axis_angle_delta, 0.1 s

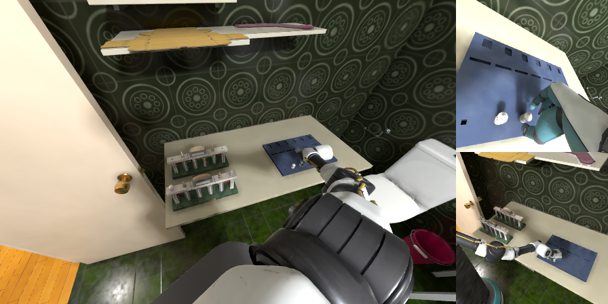R 249 -786 47, 1 0 -100, 63 -78 1, 18, tips 15 24 124, 15 70 125, 6 43 74, -10 40 66, -21 39 59. Base. Head -38 46. Camera 53 -57 764, 55 -43 -72, -62 -79 0

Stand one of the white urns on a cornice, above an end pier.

position: 0.0 0.2 0.1; gripper: 1.8; thumb: 0.0 0.0 0.0; index: 0.0 0.0 0.0; middle: 0.0 0.0 0.0; ring: 0.0 0.0 0.0; little: 0.0 0.0 0.0
base: 0.0 0.0 0.0
